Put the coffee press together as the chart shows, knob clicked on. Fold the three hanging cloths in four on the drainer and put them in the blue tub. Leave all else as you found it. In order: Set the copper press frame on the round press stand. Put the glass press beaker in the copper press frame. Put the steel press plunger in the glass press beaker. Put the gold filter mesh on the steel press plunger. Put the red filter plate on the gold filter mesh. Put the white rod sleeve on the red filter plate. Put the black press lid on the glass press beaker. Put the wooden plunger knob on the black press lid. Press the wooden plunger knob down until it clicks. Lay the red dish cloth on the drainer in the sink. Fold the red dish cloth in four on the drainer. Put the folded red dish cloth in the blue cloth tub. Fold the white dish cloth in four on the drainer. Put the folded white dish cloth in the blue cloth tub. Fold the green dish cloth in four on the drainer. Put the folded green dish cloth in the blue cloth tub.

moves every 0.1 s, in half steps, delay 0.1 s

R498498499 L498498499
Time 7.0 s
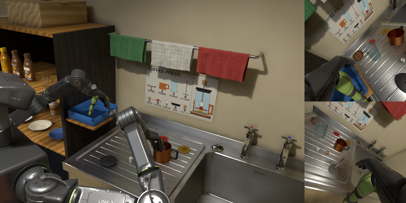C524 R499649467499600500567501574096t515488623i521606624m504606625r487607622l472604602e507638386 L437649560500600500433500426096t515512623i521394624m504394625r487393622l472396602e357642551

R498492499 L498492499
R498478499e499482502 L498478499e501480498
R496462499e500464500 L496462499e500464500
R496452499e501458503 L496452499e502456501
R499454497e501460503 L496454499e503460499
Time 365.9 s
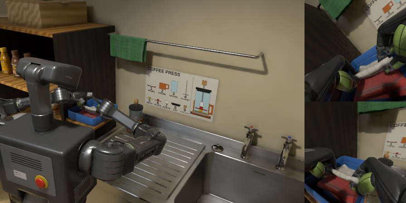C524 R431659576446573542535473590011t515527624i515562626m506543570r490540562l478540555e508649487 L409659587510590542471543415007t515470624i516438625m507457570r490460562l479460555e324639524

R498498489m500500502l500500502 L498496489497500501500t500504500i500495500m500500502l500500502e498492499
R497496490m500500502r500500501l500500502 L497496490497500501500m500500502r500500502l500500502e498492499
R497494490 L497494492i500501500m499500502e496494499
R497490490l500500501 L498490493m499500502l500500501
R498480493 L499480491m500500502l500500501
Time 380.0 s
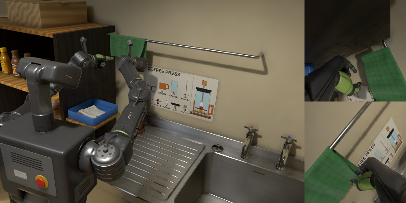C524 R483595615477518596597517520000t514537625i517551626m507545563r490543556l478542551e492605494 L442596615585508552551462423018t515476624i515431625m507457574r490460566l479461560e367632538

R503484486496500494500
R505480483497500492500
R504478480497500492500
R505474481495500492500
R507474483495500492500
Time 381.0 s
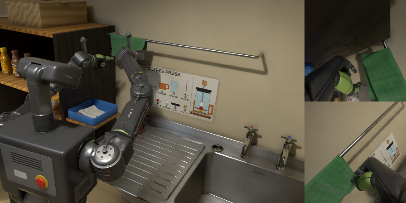C524 R486585608480529594598504519000t515537625i517551626m507545563r490543556l478542551e494597490 L442596615585508552551462423018t515476624i515431625m507457574r490460566l479461560e367632538

R513482484495500492500
R518484481497500492500
R521488480
R522492481499500497500
R520494482499500497500
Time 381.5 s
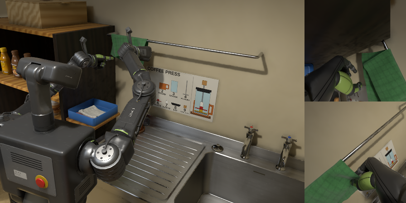C524 R490582604482533593598499519000t515537625i517551626m507545563r490543556l478542551e498595487 L442596615585508552551462423018t515476624i515431625m507457574r490460566l479461560e367632538

R519494484499500497500
R516494487
R508496490
hold
hold
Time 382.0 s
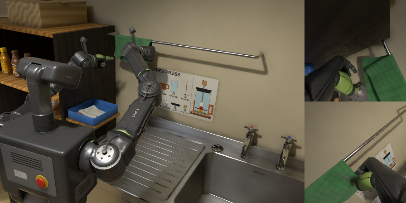C524 R494581602483535592598497519000t515537625i517551626m507545563r490543556l478542551e502594486 L442596615585508552551462423018t515476624i515431625m507457574r490460566l479461560e367632538

hold
hold
hold
hold
hold
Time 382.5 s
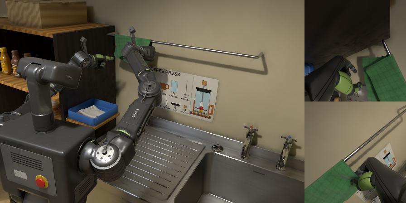C524 R494581602483535592598497519000t514537625i517551626m507545563r490543556l478542551e502594486 L442596615585508552551462423018t515476624i515431625m507457574r490460566l479461560e367632538

hold
hold
hold
hold
hold
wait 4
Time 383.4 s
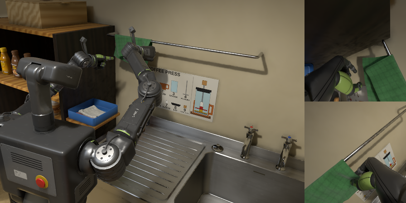C524 R493581602483535592598497519000t514537625i517551626m507545563r490543556l478542551e502594486 L442596615585508552551462423018t515476624i515431625m507457574r490460566l479461560e367632538

hold
hold
hold
hold
hold
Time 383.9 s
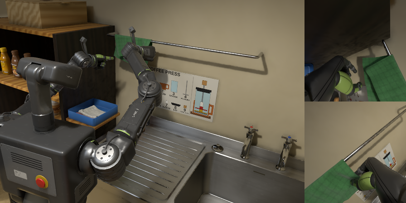C524 R493581602483535592598497519000t514537625i517551626m507545563r490543556l478542551e502594486 L442596615585508552551462423018t515476624i515431625m507457574r490460566l479461560e367632538

hold
hold
hold
hold
hold
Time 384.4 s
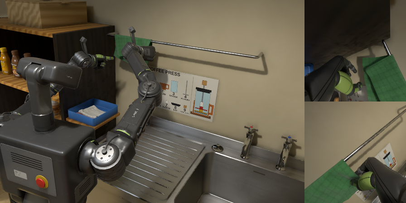C524 R493581602483535592598497519000t514537625i517551626m507545563r490543556l478542551e502594486 L442596615585508552551462423018t515476624i515431625m507457574r490460566l479461560e367632538

hold
hold
hold
hold
hold
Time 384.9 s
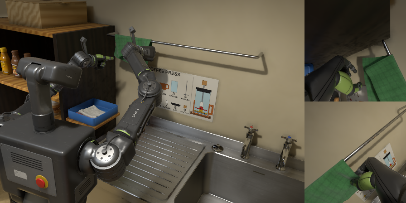C524 R493581602483535592598497519000t514537625i517551626m507545563r490543556l478542551e502594486 L442596615585508552551462423018t515476624i515431625m507457574r490460566l479461560e367632538

hold
hold
hold
hold
hold
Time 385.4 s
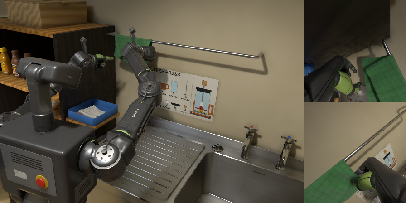C524 R493581602483535592598497519000t514537625i517551626m507545563r490543556l478542551e502594486 L442596615585508552551462423018t515476624i515431625m507457574r490460566l479461560e367632538

hold
hold
hold
hold
hold
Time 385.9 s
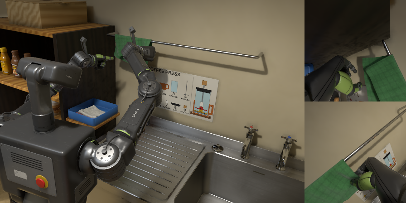C524 R493581602483535592598497519000t514538625i517551626m507545563r490543556l478542551e502594486 L442596615585508552551462423018t515476624i515431625m507457574r490460566l479461560e367632538

hold
hold
hold
hold
hold
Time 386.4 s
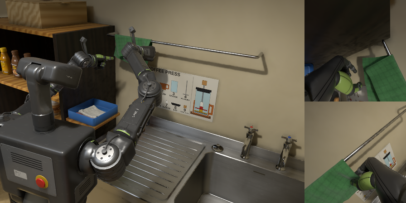C524 R493581602483535592598497519000t514538625i517551626m507545563r490543556l478542551e502594486 L442596615585508552551462423018t515476624i515431625m507457574r490460566l479461560e367632538

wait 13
L502496505500502500500
L503494514503506499500
L505492519503508499500
L506494524503508499500
L507492526504510500500
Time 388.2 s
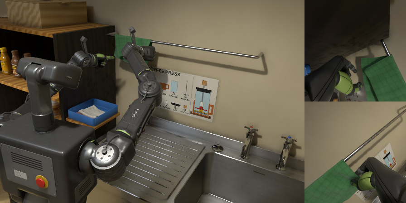C524 R493581602483535592598497519000t514538625i517551626m507545563r490543556l478542551e502594486 L443595618587507549548463421018t515476624i515431625m507457574r490460566l479461560e368631538

L506492528504510500500
L505492526503508499500
L507494520502508501500
L505492515502506501500
L502494511503504499500
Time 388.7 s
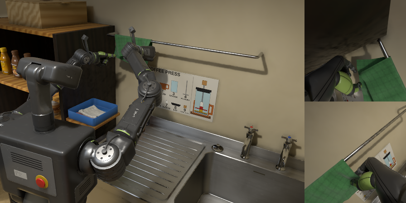C524 R493581602483535592598497519000t514538625i517551626m507545563r490543556l478542551e502594486 L445594626591506542541465416018t515476624i515431625m507457574r490460566l479461560e372628538

L502496505
hold
hold
hold
hold
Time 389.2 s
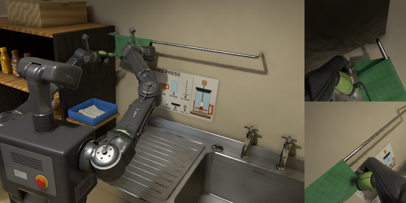C524 R493581602483535592598497519000t514538625i517551626m507545563r490543556l478542551e502594486 L446593628592505540539466415018t515476624i515431625m507457574r490460566l479461560e373627538

hold
L498498495
hold
L499498497
hold
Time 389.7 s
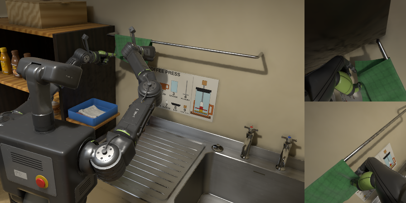C524 R493581602483535592598497519000t514538625i517551626m507545563r490543556l478542551e502594486 L445594628591505540539465415018t515476624i515431625m507457574r490460566l479461560e373627538

hold
hold
hold
hold
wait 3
L506498502
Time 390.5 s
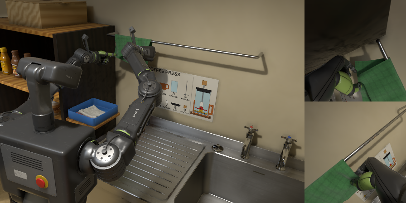C524 R493581602483535592598497519000t514538625i517551626m507545563r490543556l478542551e502594486 L445594628592505540539465415018t515476624i515431625m507457574r490460566l479461560e373627538

L510498508
L513496511
L514494514
L516496513
L516496508
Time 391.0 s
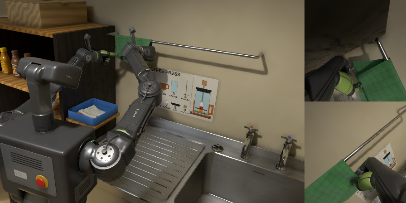C524 R493581602483535592598497519000t514538625i517551626m507545563r490543556l478542551e502594486 L448594631592505540539465415018t515476624i515431625m507457574r490460566l479461560e377624538

L517494500
L518492492
L518492488
L516494487
L514494486
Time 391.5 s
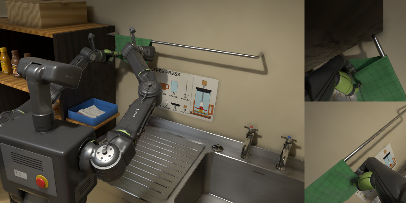C524 R494581602483535592598497519000t514538625i517551626m507545563r490543556l478542551e502594486 L453592632592505540539465415018t515476624i515431625m507457574r490460566l479461560e383621537

L511494489
L505496491
hold
hold
hold
